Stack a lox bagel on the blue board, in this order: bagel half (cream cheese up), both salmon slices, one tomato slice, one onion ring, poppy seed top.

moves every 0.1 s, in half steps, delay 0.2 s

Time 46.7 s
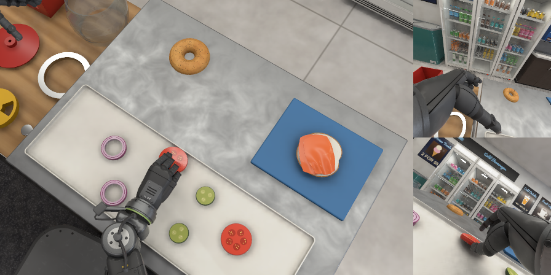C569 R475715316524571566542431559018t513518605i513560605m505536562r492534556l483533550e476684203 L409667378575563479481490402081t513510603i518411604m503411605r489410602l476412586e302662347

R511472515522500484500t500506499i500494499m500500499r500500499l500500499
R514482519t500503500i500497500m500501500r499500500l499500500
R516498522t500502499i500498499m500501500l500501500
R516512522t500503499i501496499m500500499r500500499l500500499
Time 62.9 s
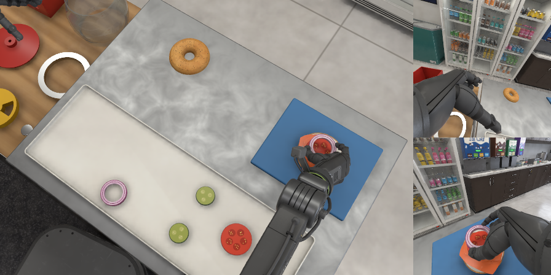C569 R561707321493571570599500510034t513508604i512573605m506537554r492535549l482534544e494671229 L409667378575563479481490402081t513510603i518411604m503411605r489410602l476412586e302662347

Rt500499500i500501500
Rt500499500i500501500
Rt500498500i500502500
Rt500498500i500502500
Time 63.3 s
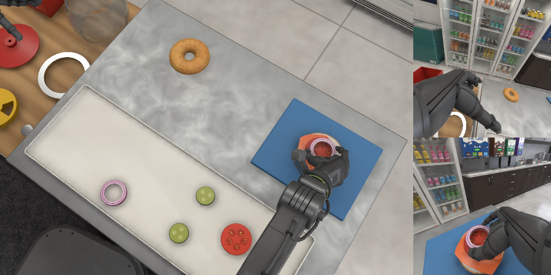C569 R561711321494571570600500509036t513507604i512574605m506537554r492535549l482534544e493673231 L409667378575563479481490402081t513510603i518411604m503411605r489410602l476412586e302662347

Rt500493500i500505500m500500501r500500501l500500501
Rt500494500i500503500m500500504r500500503l500499502
Rm500500505l501498503
Rm500500505r500500503
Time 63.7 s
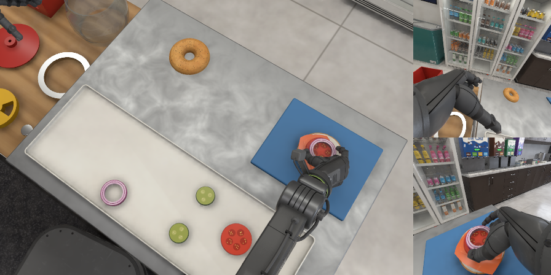C569 R561711321494571570600499509041t513504604i512577605m506537554r492535549l482534544e493673231 L409667378575563479481490402081t513510603i518411604m503411605r489410602l476412586e302662347

Rm500500504r500500503l501499502
Rr500500502
Rr500500502l500500501
Rm500500501l500500501
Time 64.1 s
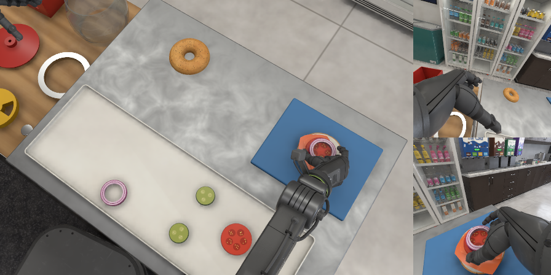C569 R561711321494571570600499509046t513500604i512579605m506537561r492535553l483532548e493673231 L409667378575563479481490402081t513510603i518411604m503411605r489410602l476412586e302662347

hold
Rr500499501l500500501
hold
Rl500501501
hold
hold
R498500500
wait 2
R498480496
R492462495t500504500i501498500
R472450515t500506500i501495500
R446452541502500500500
